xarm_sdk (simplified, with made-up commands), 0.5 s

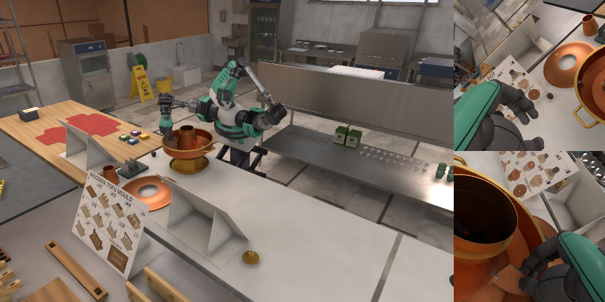R 556 -99 195, 5 4 -100, 70 71 6, 0, tips 15 42 124, 24 54 125, 7 54 125, -10 43 56, -22 42 51. L 426 212 444, 0 -1 -100, -99 16 0, 24, tips 15 -27 125, 24 -66 125, 6 -66 125, -10 -40 66, -22 -39 60. Base. Camera 1607 1141 981, -69 -54 -48, -61 79 0
right.set_servo_cartesian([555.6, -98.7, 195.2, 176.4, 0.3, 135.4])
right.set_gripper_position(0)
right.move_thumb(15.2, 42.1, 124.3)
right.move_index(23.6, 54.3, 125.2)
right.move_middle(7.0, 53.8, 124.9)
right.move_ring(-10.0, 42.9, 55.9)
right.move_little(-21.9, 41.8, 51.1)
left.set_servo_cartesian([425.6, 212.4, 444.3, -179.9, -0.3, -99.2])
left.set_gripper_position(214)
left.move_thumb(14.9, -27.1, 124.8)
left.move_index(23.8, -66.3, 124.9)
left.move_middle(6.1, -66.3, 124.9)
left.move_ring(-9.9, -40.2, 66.0)
left.move_little(-21.6, -38.7, 59.9)
base.move(0.0, 0.0, 0.0)

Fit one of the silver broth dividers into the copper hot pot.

right.set_servo_cartesian([555.5, -99.1, 175.7, 176.4, 0.3, 135.3])
right.move_thumb(17.9, 63.1, 115.0)
right.move_index(21.1, 43.5, 120.5)
right.move_middle(5.3, 42.0, 118.1)
right.move_ring(-10.3, 42.3, 56.1)
right.move_little(-21.4, 41.4, 51.1)
left.set_servo_cartesian([425.5, 212.6, 444.3, -179.9, -0.3, -99.2])
left.set_gripper_position(211)
left.move_thumb(14.8, -27.2, 124.8)
left.move_index(24.2, -66.6, 124.8)
left.move_middle(6.2, -66.3, 124.8)
left.move_ring(-9.9, -40.1, 65.7)
left.move_little(-21.4, -38.6, 60.0)
base.move(0.0, -0.1, 0.0)
